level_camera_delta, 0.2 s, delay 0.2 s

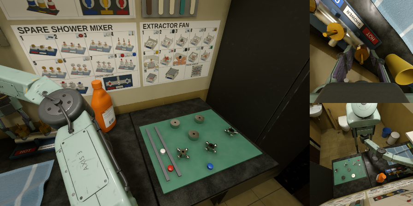R -543 397 389, 0 100 -1, -49 -1 -87, 47. Base. Head -13 34. Camera 488, 0 57 83, 100 0 0

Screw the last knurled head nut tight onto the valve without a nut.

R500500500500402500500 B500500500 E501500
